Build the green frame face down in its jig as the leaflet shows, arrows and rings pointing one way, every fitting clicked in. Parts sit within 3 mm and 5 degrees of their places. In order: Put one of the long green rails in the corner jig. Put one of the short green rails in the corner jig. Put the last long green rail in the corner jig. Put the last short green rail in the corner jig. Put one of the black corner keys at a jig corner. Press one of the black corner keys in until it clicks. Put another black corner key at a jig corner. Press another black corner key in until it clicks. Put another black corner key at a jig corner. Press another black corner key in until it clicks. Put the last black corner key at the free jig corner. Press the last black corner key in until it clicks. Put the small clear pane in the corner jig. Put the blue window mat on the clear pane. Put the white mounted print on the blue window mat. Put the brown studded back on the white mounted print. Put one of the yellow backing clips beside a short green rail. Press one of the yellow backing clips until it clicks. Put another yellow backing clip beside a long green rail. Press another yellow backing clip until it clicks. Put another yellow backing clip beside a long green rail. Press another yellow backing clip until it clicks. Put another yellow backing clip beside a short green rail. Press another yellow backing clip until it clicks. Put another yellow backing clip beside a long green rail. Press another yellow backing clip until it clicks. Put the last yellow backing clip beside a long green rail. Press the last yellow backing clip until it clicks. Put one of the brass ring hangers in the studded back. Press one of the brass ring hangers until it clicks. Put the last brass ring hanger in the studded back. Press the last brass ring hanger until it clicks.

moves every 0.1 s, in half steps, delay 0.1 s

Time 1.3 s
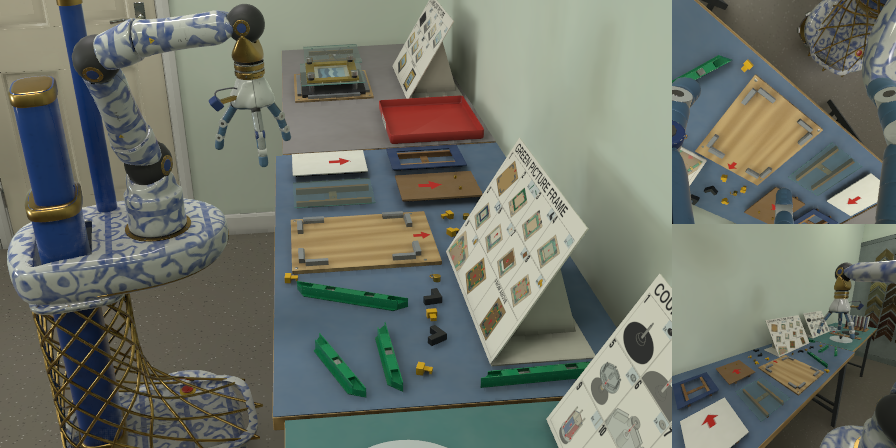C527 R452650647500600499472501596142t500418647i571541647m429541647e373605658

hold
R500514500t500506500i495497500m505497500
R500538500t500512500i490494500m510494500
R500558500t500511500i490494500m510494500
R500572500t500509499i491495499m509495499
R500578502t500506500i491495500m509495500
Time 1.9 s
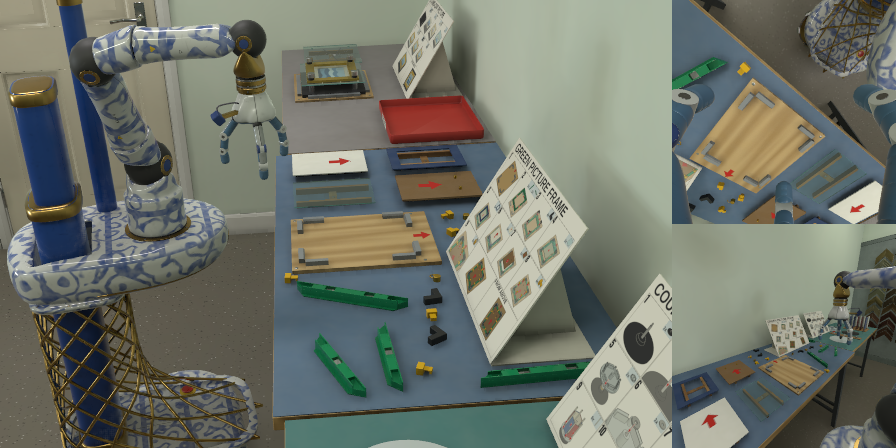C527 R452659647500600499472501596124t500430647i560535647m440535647e372606657

R500578502t500505500i490495500m510495500
R500572502t500506500i490494500m510494500
R500562502t500507500i490494500m510494500
R498542500t500508500i490494500m510494500
Rt500508500i490494500m510494500
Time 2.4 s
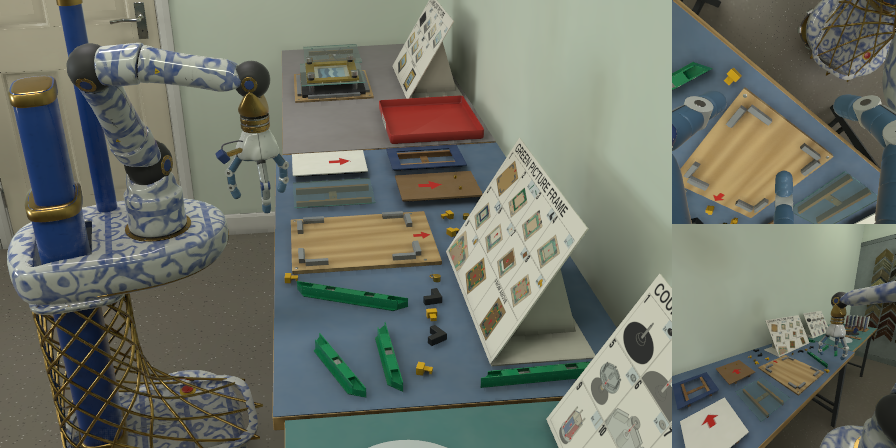C527 R452679647500600499472500596092t500441647i544526647m456526647e372609653

R500502500t500508500i490494500m510494500
Rt500508500i490494500m510494500
Rt500508500i489494500m511494500
Rt500511500i490494500m510494500
R500496500t500512500i495497500m505497500
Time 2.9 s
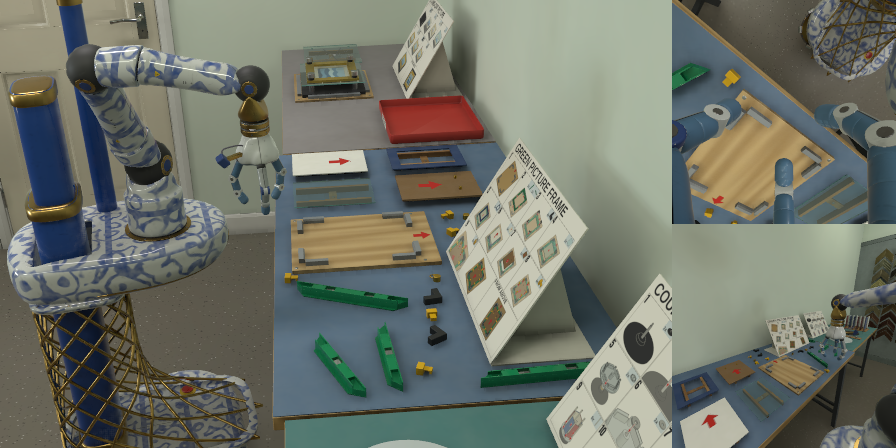C527 R452680647500600499472501596063t500453647i531518647m469518647e371609653

R500486500t500512500i496498500m504498500e500488498
R500472500t500512500e500472498
R500460500t500507498i488493496m512493496e500460500
R500450500t500501500i499499500m501499500e500456502
R500448500t500502500e498456502
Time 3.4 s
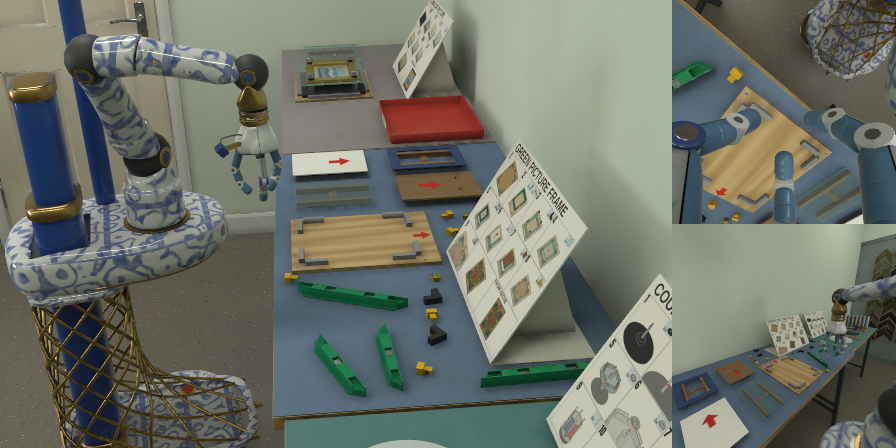C527 R452673647500600499472501596037t500470646i521512645m479512645e371603653

R500454500e500458500
R500458500e500460500
R500458500i501501500m499501500e500460500
R500460500e500460500
R500462500e500460500
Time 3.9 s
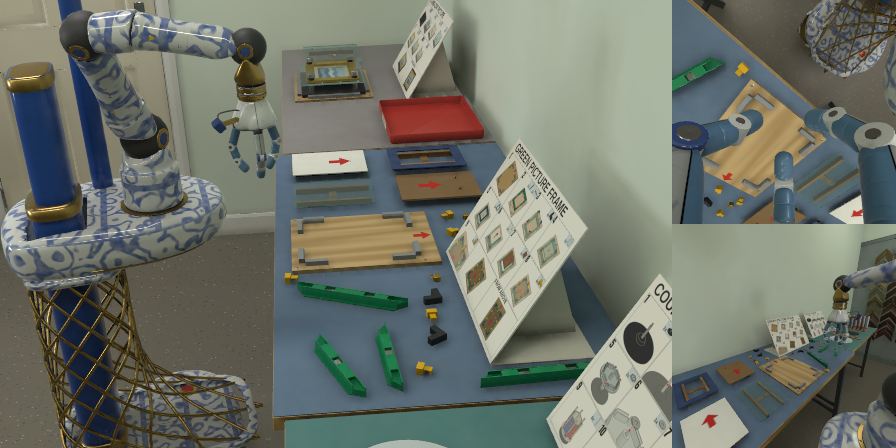C527 R452660647500600499472501596042t500471646i525514647m475514647e371592653

R500460500e500460500
R500462500e500460500
R500466500e500460498
R500476500e501464496
hold
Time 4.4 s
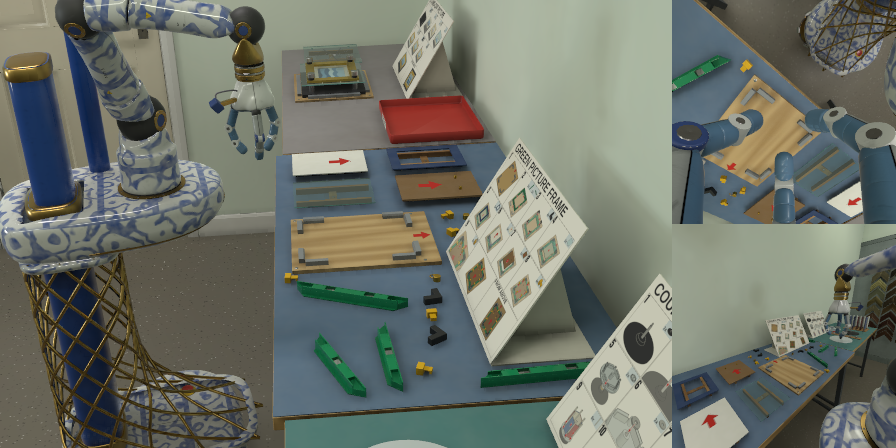C527 R452650647500600499472501596042t500471646i525515647m475515647e371581653

hold
hold
hold
hold
hold
B501496499
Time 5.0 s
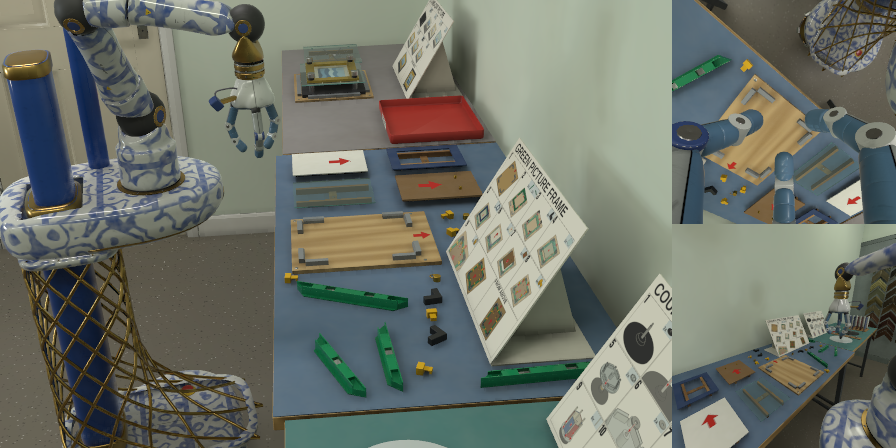C527 R452650647500600499472501596042t500471646i525515647m475515647e371579652

B502491498
B502485497
B503478495
B505472493
B506467492
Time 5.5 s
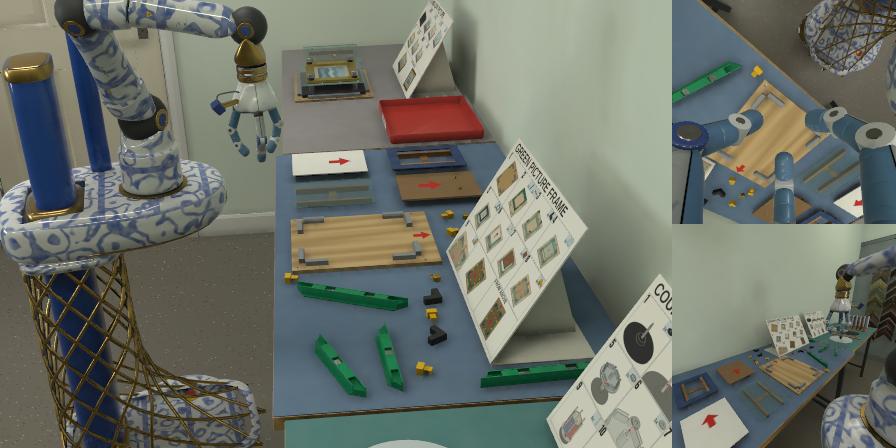C527 R455650639500600499474501596042t500471646i525515647m475515647e374579646

R502500500 B506462492
B507457491
B507453489
B508450488
B508447488
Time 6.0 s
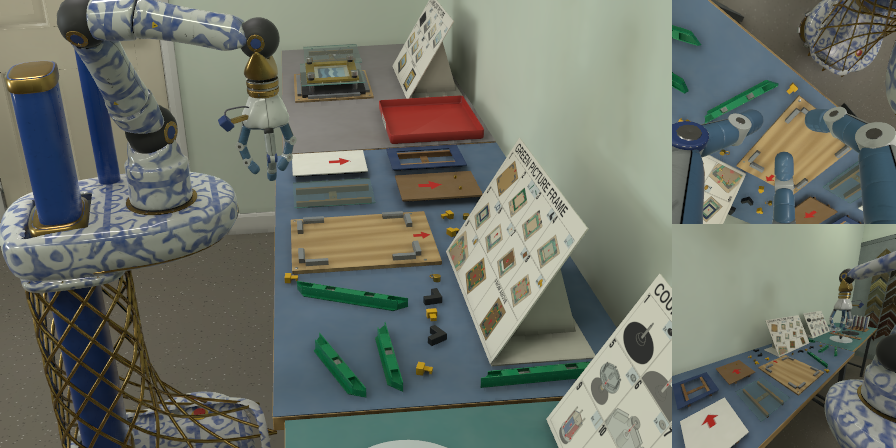C527 R463650615500600499477501597042t500471646i525515647m475515647e381579626

B509443487
B509442487
B509441487
B509441486
B510442486
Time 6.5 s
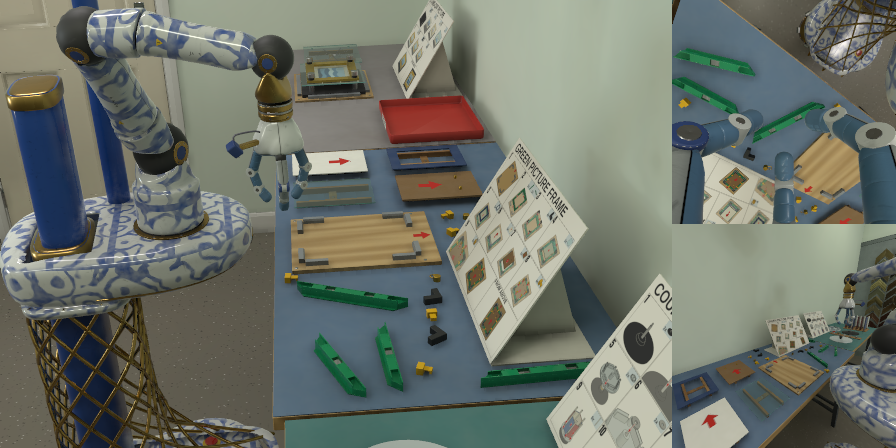C527 R471650581500600499482501598042t500471646i525515647m475515647e391579597

B510442487
B509443487
B508446488
B508449489
B508453489
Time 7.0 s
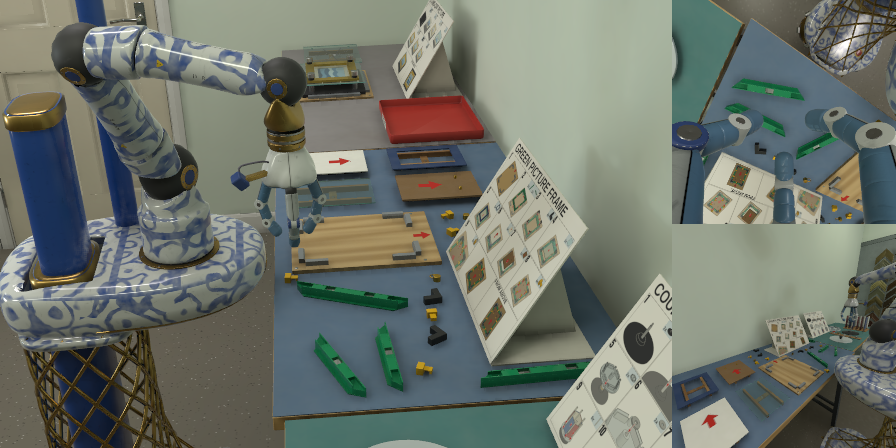C527 R479650548500600500487501599042t500471646i525515647m475515647e399579567

B507457490
B506461491
B505466492
B505471494
B504478495
